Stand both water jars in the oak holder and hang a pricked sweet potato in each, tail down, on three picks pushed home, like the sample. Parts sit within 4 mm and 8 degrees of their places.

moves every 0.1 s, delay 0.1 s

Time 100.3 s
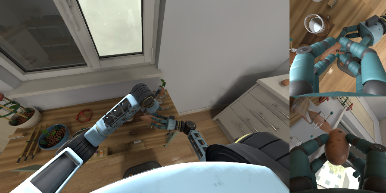C551 R515647319403499523485430430027t519478630i519521630m481520630r481480631e574617237 L513620323526593528574500433004t519510631i519489631m481489631r481511631e441601269

Ri504472487m504474488r504527488 Li500505500m500505500r500495500
Rt499519493i504472487m504474488r504527488 Lt500499499i500501499m500501499r500499499
Ri504472486m504474487r504527487 Lt500495498i500507497m500506497r500494497
Ri504472486m504474487r504527487 Lm500506498r500494498
Ri504472486m504474487r504527487 L499500499i500506498
Ri504472487m504474488r504527488 L499502499
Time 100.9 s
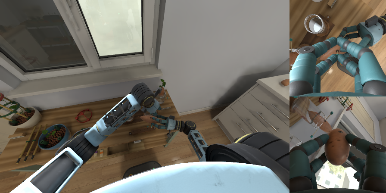C551 R515647319403499523485430430027t518478630i519521630m481520630r481480631e574617237 L513620323526593528574500433000t519505631i519492631m481494631r481506631e441601269

Ri504472486m504474488r504527487 L499504499
Ri504472486m504474488r504527487 L499506498
Ri504472486m504474488r504527487 L499507498
Ri504472486m504474488r504527487 L499508498m500504498r500496498
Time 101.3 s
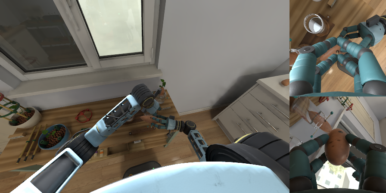C551 R515647319403499523485430430027t518478630i519521630m481520630r481480631e574617237 L513622323526593528574500433000t519505631i519492631m481495631r481505631e441602268

Ri504472487m504474488r504527488 L499508498t500497498r500497498
R499498499i504472487m504474488r504527488 L499509498m500502498r500498498
Rt499522491i504469483m504470485r504531484 Li500505498m500501499r500499499
Rt499525489i504466480m504467482r504534481 L499507498t500497499m500501499r500500499
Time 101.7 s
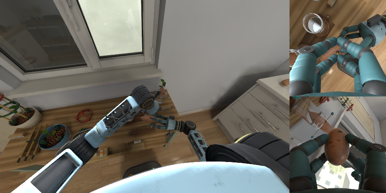C551 R515648319403499523484430430027t519477630i519520630m481520630r481480631e574617237 L513623323526593528574500433000t519505631i519493631m481495630r481505629e441602268

Rt499527488i504463478m504464479r504537478 Lm500500499
Ri504463478m504465479r504537478 L499505498r500501500
Ri504463478m504465479r504537478 L499502498
Ri504463478m504465479r504537478 L499499498t500498499i500504498m500499501r500502501
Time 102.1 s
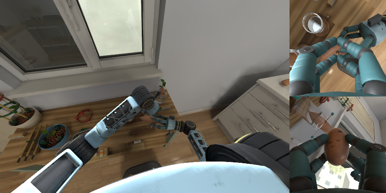C551 R515648319403499523484430430026t519477630i519520630m481519630r481480631e574617237 L513624323525593528574500433000t519505631i519493631m481494629r481505628e441602267

Ri504463478m504465479r504537478 L499496498t500501499i500501498m500496501r500505501
Ri504463478m504465479r504537478 L499495498t500507500i500495500m500490502r500511502
Ri504463478m504465479r504537478 Lt500511500i500491500m500486502r500514502
Rt498524490i504466481m504468482r504534481
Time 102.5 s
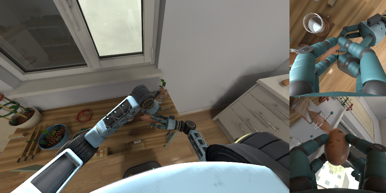C551 R515647319403499523485430430026t519478630i519520630m481519630r481480631e574617237 L513623323525593528574500433002t519509631i519491631m481488630r481512630e441602268

Rt498519493i504473487m504475488r504527487 L500501499m500495501r500505501
Ri504473487m504475488r504527487 L499504499t500496500i500504500m500501500r500499500
Ri504473487m504475488r504527487 L499506499t500496500i500504500r500498500
Ri504473487m504474488r504527487 L499505498t500496500i500504500m500503500r500497500
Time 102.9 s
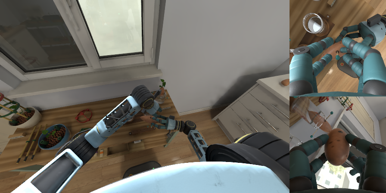C551 R515647319403499523485430430027t518478630i519521630m481520630r481480631e574617237 L513624323526593528574500433009t519513631i519487631m481482631r481518631e441602267

Ri504473487m504474488r504527487 Lt500496500i500504500m500503500r500497500
Ri504473487m504474488r504527487 Lt500496500i500504500m500503500r500497500
Ri504473487m504474488r504527487 L499500499t500495500i500504500m500504500r500497500
Ri504473487m504474488r504527487 Lt500495500i500504500m500499500r500502500
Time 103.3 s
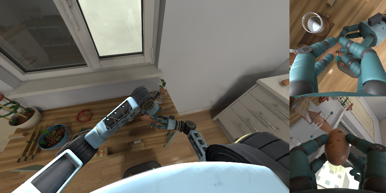C551 R515647319403499523485430430027t518478630i519521630m481520630r481480631e574617237 L513624323526593528574500433001t519508631i519491631m481486631r481515631e441603267

Ri504473487m504474488r504527487 L499498499t500496500i500504500
Ri504473487m504474488r504527487 L500495499t500497499i500505498m500505499r500495499
Ri504473487m504474488r504527487 L500493499t500498500i500504500m500505500r500496500
Ri504473487m504474488r504527487 L500492498
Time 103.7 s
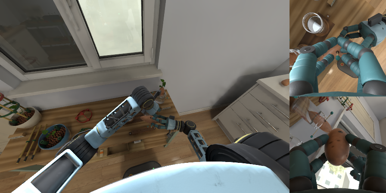C551 R515647319403499523485430430027t518478630i519521630m481520630r481480631e574617237 L513624323526593528574500433000t519506631i519493631m481487631r481514631e441603267

Ri504473487m504474488r504527487 L499491498m500504501r500497501
Ri504473487m504474488r504527487 L499490498i500503499m500504500r500496500
Ri504473487m504474488r504527487 L497488497m500505500r500496500
Ri504473487m504474488r504527487 L496488495m500505500r500495500
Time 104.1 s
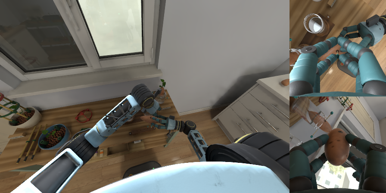C551 R515647319403499523485430430027t518478630i519521630m481520630r481480631e574617237 L513620323526593528574500433000t519506632i519493632m481492631r481509631e441602268

Ri504473487m504474488r504527487 L496491495r500496500
Ri504473487m504474488r504527487 Lt500496498i500505498m500502499r500499499
Ri504473487m504474488r504527487 Lt500495498i500507497m500504498r500496498
Ri504473487m504474488r504527487
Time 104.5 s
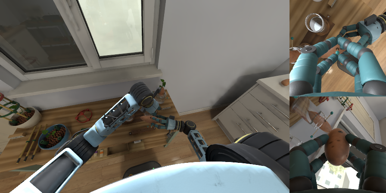C551 R515647319403499523485430430027t518478630i519521630m481520630r481480631e574617237 L512618322526593528574500433000t519506632i519493632m481495631r481508631e441601268

Ri504473487m504474488r504527487 Lt500495498i500508497m500505498r500495498
Ri504473487m504474488r504527487 L499499498m500504498
Ri504473487m504474488r504527487 L498494498t500499499i500503498m500500499r500499499
R500499499499500500500i504473487m504474488r504527487 L497490496t500508499i500494499m500493500r500506500
R506499500491500502500i504473487m504474488r504527487 L493495491t500512499i500488499m500488500r500510500
R514499502481500504500i504473487m504474488r504527487 L489506486t500511499e486506492
R522499504467500507500i504473487m504474488r504527487 L483523479t500507500
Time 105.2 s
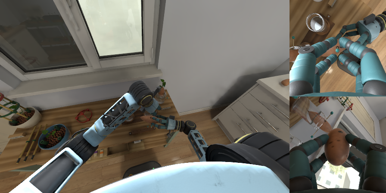C551 R516647319403499523486426434027t518478630i519521630m481520630r481480631e575616237 L510616321526593528574500433011t519514631i519487631m481487631r481513631e439602268

R526498505455500510500t499521493i504471486m504472487r504529486 L479536475t500502500i500497500r500503500
R528498506447500512500t499523491i504468483m504469484r504533483 L478549473
R528499506442499512500t499526489i504464480m504465480r504536479e527492511 L479558475501500499500m500499500
R527499506440499513500t499527488i504463478m504464479r504537478e528490512 L487563485502500498500
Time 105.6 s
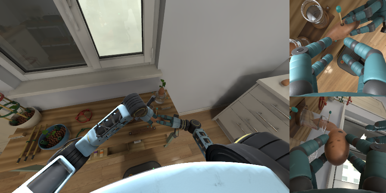C551 R525647321403500523496402482026t518478630i519520630m481520630r481480631e583614240 L504630313526592528574500433020t519518631i519482631m481482631r481518631e429609257

R527499506440500513500i504463479m504464479r504537478e527489513 L496563497503500497500
R527499506440501513500t499526489i504463478m504464479r504537478e525488512 L508559514503500497500
R528499506440501513500i504463478m504464479r504537478e524487513 L516554525503500497500
R528499506442501512500i504463478m504464479r504537478 L517545528
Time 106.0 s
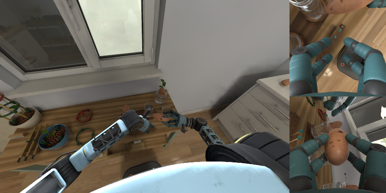C551 R535647324403502522510415552026t518478630i519520630m481520630r481480630e592610245 L503651313528591531574499433019t519518631i519482631m481482631r481518631e429613251

R528499506446501511500i504463478m504464479r504537478 L515536524502500499500
R525498505456501509500i504463478m504464479r504537478 L509527515
R520498504467501507500i504463478m504464479r504537478 L504519507
R512498501481500504500i504463478m504464479r504537478 L500511501
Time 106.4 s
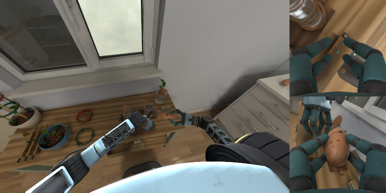C551 R544647326402503522519462591026t518478630i519520630m481520630r481480630e598606248 L508664321529590532574500433019t519518631i519482631m481482631r481518631e434613252

R505498500i504463478m504464479r504537478
R501499499t499524491i504466481m504467482r504534481
Rt499518494i504473487m505474488r504527487
Ri504473487m505474488r505527487
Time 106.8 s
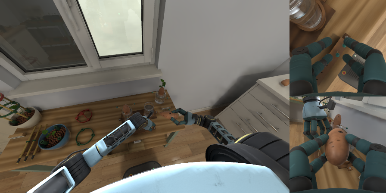C551 R547647327402503521520474595026t519478630i519521630m481520630r481480630e599606249 L508666321529590532574500433019t519518631i519482631m481482631r481518631e435613252

Ri505473487m505474488r505527487
Rt499519493i505473487m505474488r505527487
Ri505473487m505474488r505527487
Ri505473487m505474488r505527487
Ri505473487m505474488r505527487
R498498498i505473487m505474488r505527487
Ri505473487m505474488r505527487
Ri505473488m505474488r505527487
Ri505473488m505474488r505527487
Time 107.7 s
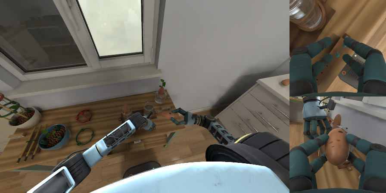C551 R547647327402503521520473594027t519478630i519521630m481520630r481480630e599606249 L508666321529590532574500433019t519518631i519482631m481482631r481518631e435613252

Ri505473487m505474487r505527487
Ri505473487m505474487r505527487
Ri505473487m505474487r505527487 L500502500
Ri505473487m505474488r505527487 L500507500
Ri505473487m505474488r505527487 L500511500
Ri505473487m505474488r505527487 L500512499
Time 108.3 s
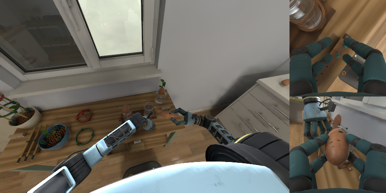C551 R547647327402503521520473594027t519478630i519521630m481520630r481480630e599606249 L508668322529590532574500433019t519518631i519482631m481482631r481518631e435613252

Ri505473487m505474488r505527487 L500510499t500496500i500505500m500505500r500496500
Ri505473487m505474488r505527487
Ri505473487m505474488r505527487 L499503499t500496500i500505500m500505500r500496500
Ri505473487m505474488r505527487 Lt500496500i500505500m500505500r500496500
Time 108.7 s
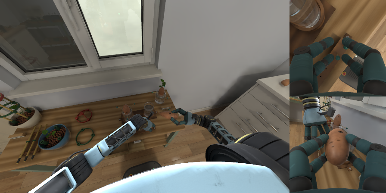C551 R547647327402503521520473594027t519478630i519521630m481520630r481480630e599606249 L508671322529590532574500433012t519514631i519486631m481486631r481514631e436613252

Ri505473487m505474488r505527487 Lt500496500i500505500m500505500r500496500
Ri505473487m505474488r505527487 Lt500496500i500505500m500505500r500496500
Ri505473487m505474488r505527487 Lt500496500i500505500m500500499r500501500
Ri505473487m505474488r505527487 Lt500496501i500505500m500499500r500501500
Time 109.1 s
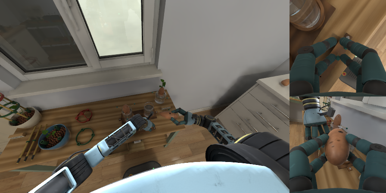C551 R547647327402503521520473594027t519478630i519521630m481520630r481480630e599606249 L508671322529590532574500433001t519509631i519492631m481489632r481513631e436613252

Ri505473487m505474488r505527487 L500495498t500496501i500504500
Ri505473487m505474488r505527487 L500486498t500499500i500501500m500501500r500498500e495498504
Ri505473487m505474488r505527487 L499476498t500496498i500507497m500508498r500491498
Ri505473487m505474488r505527487 L499470498r500492498
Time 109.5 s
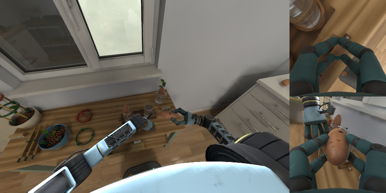C551 R547647327402503521520473594027t519478630i519521630m481520630r481480630e599606249 L508667321529590532574500433000t519507631i519494632m481489631r481512631e435613253

Ri505473487m505474488r505527487 L499462498
Ri505473487m505474488r505527487 L499453498
R495499498i505473487m505474488r505527487 L499443498
R487499496i505473487m505474488r505527487 L500435498499500500500e499489517
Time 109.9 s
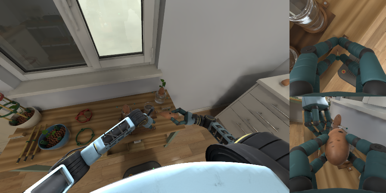C551 R546646327402503521520473594027t519478630i519521630m481520630r481480630e599606249 L508652321530590533574500433000t519507631i519494631m481489632r481512631e433611255

R475500493i505473487m505474488r505527487 L503431498e505485523
R465500491i505473487m505474488r505527487 L506430500498500501500
R458499490i505473487m505474488r505527487e492505492 L508435502497500501500
R455499489t499522492i505469485m505470485r505531484e491506492 L508444503i500505498
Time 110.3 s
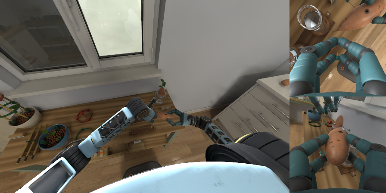C551 R538647325402503521520474594027t519478630i519521630m481520630r481480630e598607247 L509632321529590531574499433000t519507631i519494631m481489632r481512632e434608260

R455499489500500501500t499524490i505466481m505467482r505534481e490507493 L506459503t500497499
R455500489t499527488i504462478m504463479r504537478e488508494 L503476502t500498499
R459500490i504462478m504464479r504537478 L501488501
R467499491t499526489i504462478m504464479r504537478
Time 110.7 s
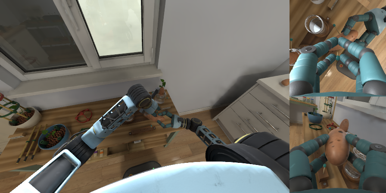C551 R521647321402503521520474594026t519478630i519521630m481520630r481480630e593610244 L511618322529591530574498433000t519507631i519494631m481489632r481512632e439602267

R478499494i504462478m504464479r504537478
R488499496i504462478m505464479r504537478
Rt498521492i505469484m505470485r505530484
Rt498518494i505473487m505474488r505526487
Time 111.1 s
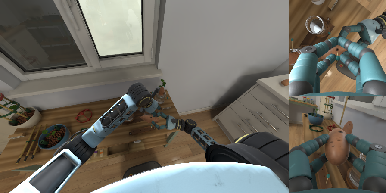C551 R515647320402503521520474594026t519478630i519521630m481520630r481480630e591611243 L512618323529591530574498433000t519507631i519494631m481489632r481512632e439602268

Ri505473487m505474488r505526487 L499500498
Ri505473487m505474488r505527487
Ri505473487m505474488r505527487
Ri505473487m505474488r505527487
R500499499i505473487m505474488r505527487 Li500504498
Ri505473487m505474488r505527487
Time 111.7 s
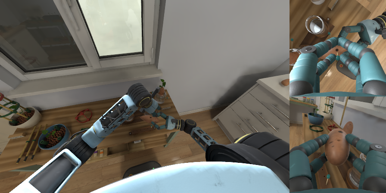C551 R515647320402503521520474594027t518478630i519521630m481520630r481480630e591611243 L512618322529591530574498433000t519507631i519494631m481489632r481512632e439602268

R500499499i505473487m505474488r505527487
R500499499i505473487m505474488r505527487 Lt500498499
Rt499519493i505473487m505474488r505527487
Ri505473487m505474488r505527487
Ri505473487m505474488r505527487 Li500504498
Ri505473487m505474488r505527487
Ri505473487m505474488r505527487
Ri505473487m505474488r505527487 L500500501
Ri505473487m505474488r505527487 L501502502499500500500t500498499
Ri505473487m505474488r505527487 L502503503
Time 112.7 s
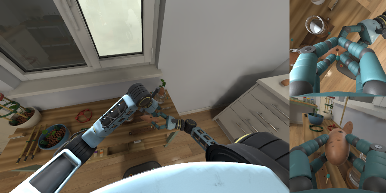C551 R515647320402503521520474594027t518478630i519521630m481520630r481480630e591611243 L512618323529591530574498433000t519507631i519494631m481489632r481512632e439602268

Ri505473487m505474488r505527487 L502504502
Ri505473487m505474488r505527487 L501505500
Ri505473487m505474488r505527487 L499505499
Ri505473487m505474488r505527487 L499506498t500499499
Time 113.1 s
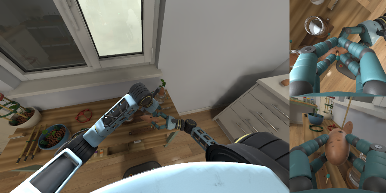C551 R515647320402503521520474594027t518478630i519521630m481520630r481480630e591611243 L512620324529591529574498433000t519507631i519495631m481489632r481512632e440602268

Ri505473487m505474488r505527487 L499507498
Ri505473487m505474488r505527487 L499508499i500503498
Ri505473487m505474488r505527487 L499507499
Ri505473487m505474488r505527487 L499505499t500501499i500499499m500504498r500496498
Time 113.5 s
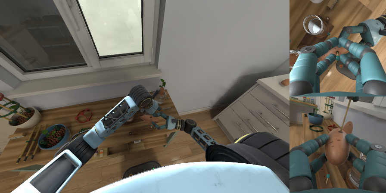C551 R515647320402503521520474594027t518478630i519521630m481520630r481480630e591611243 L512623324529591529574498433000t519508631i519495630m481489632r481512632e440603267

Ri505473487m505474488r505527487 Lt500506500i500492500m500499499r500501499
Ri505473487m505474488r505527487 Lt500509501i500488501m500495500r500503500
Ri505473487m505474488r505527487 Lm500495500r500504500
Ri505473487m505474488r505527487 Li500494501m500496500
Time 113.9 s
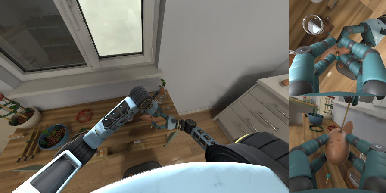C551 R515647320402503521520474594027t518478630i519521630m481520630r481480630e591611243 L512624324529591529574498433014t519516631i519485631m481486631r481514631e440603266

Ri505473487m505474488r505527487 Lt500501500i500498500
Ri505473487m505474488r505527487 L499498498
Ri505473487m505474488r505527487 L499496498
Ri505473487m505474488r505527487 L499494499
Ri505473487m505474488r505527487 L500492499t500499500i500501500m500501500r500499500
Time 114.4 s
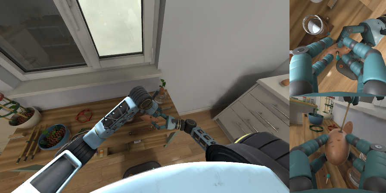C551 R515647320402503521520474594027t518478630i519521630m481520630r481480630e591611243 L512623324529591529574498433017t519517631i519483631m481484631r481516631e440603267

Ri505473487m505474488r505527487 L500491498501500501500
Ri505473487m505474488r505527487 L500492498
Ri505473487m505474488r505527487 L500494498
Ri505473487m505474488r505527487
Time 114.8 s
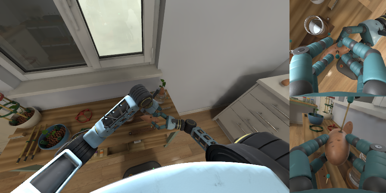C551 R515647320402503521520474594027t518478630i519521630m481520630r481480630e591611243 L512621324528591529574499433015t519516631i519484631m481485631r481515631e440602267

Ri505473488m505474488r505527487
Ri505473488m505474488r505527487
Ri505473487m505474488r505527487
Ri505473487m505474488r505527487 Lt500495500i500505500m500505500r500494500
Ri505473487m505474488r505527487 L498500498
Ri505473488m505474488r505527487 Lt500495500i500505500m500506500r500494500
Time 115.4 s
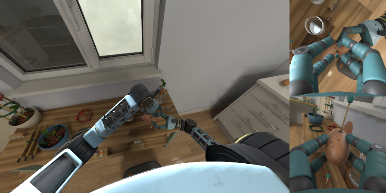C551 R515647320402503521520474594027t518478630i519521630m481520630r481480630e591611243 L512620324528591529574499433009t519512631i519487631m481488631r481512631e440602268

Ri505473488m505474488r505527487 Lt500495500i500505500m500506500r500494500
Ri505473487m505474488r505527487 Lt500495500i500505500m500505500r500494500
Ri505473487m505474488r505527487 L499501499t500495500i500505500m500505500
Ri505473487m505474488r505527487 L499502499t500498500i500503500m500502500r500499500
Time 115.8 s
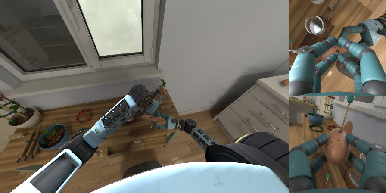C551 R515647320402503521520474594027t518478630i519521630m481520630r481480630e591611243 L512620323528591529574499433000t519507631i519492631m481492632r481507632e440602268

Ri505473488m505474488r505527487 L499504499t500496498i500506498m500507497r500493497
Ri505473488m505474488r505527487 L499505498t500493497i500511495m500513494r500487494
Ri505473488m505474488r505527487 L499507498i500510496m500511495r500488495
Ri505473487m505474488r505527487 L499508498t500497499i500505498m500505498r500495498
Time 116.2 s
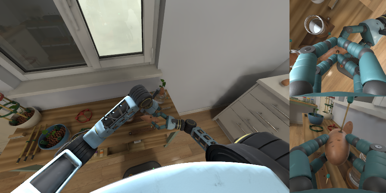C551 R515647320402503521520474594027t518478630i519521630m481520630r481480630e591611243 L512622323528591529574499433000t519505631i519494631m481495631r481505631e440603267

Ri505473487m505474488r505527487 L499508499m500504498r500496498
Rt499521492i505471486m505472486r505529485 L500508499m500504498
Rt499523491i505468484m505468484r505533483 L500508499m500503498r500497498
Rt499526489i505464480m505465480r505536479 Li500504497r500498498
